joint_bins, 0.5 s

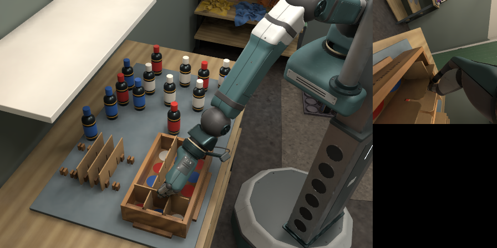R joints -91 60 81 -13 -39, 59 729 897, 38 35 -86, -52 85 12, 0, tips 15 37 125, 17 52 126, 6 45 63. Torso joints 698. Base. Camera -409 1058 1690, 55 -47 -69, -62 -78 4

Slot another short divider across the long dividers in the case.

128 128 128 128 128 18 128 125 128 127 135 127 128 126 134 128 128 128 128
